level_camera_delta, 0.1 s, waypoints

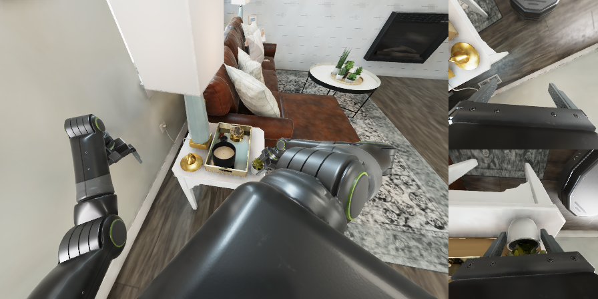R 185 691 462, -46 89 1, -2 0 -100, 72. L -380 482 312, 0 100 0, -66 0 -75, 110. Camera 1354, 0 76 65, 100 0 0

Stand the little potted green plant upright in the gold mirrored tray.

R501499500500500499500 L501500501500500500500
